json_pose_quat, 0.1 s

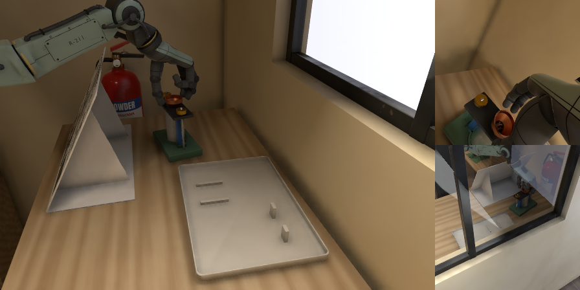R 682 241 962, 0 0 -100, 89 45 0, 62, tips 19 15 149, 31 96 150, 8 97 150, -13 48 79. Camera 590 -630 1289, 21 85 -49, 97 -24 0
{"arm": {"position": [0.682, 0.241, 0.962], "rotation": [0.000, 0.524, 0.852, 0.000], "gripper": 0.062, "thumb": [0.019, 0.015, 0.149], "index": [0.031, 0.096, 0.150], "middle": [0.008, 0.097, 0.150], "ring": [-0.013, 0.048, 0.079]}}

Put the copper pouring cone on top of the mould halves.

{"arm": {"position": [0.682, 0.241, 0.976], "thumb": [0.020, 0.016, 0.149]}}
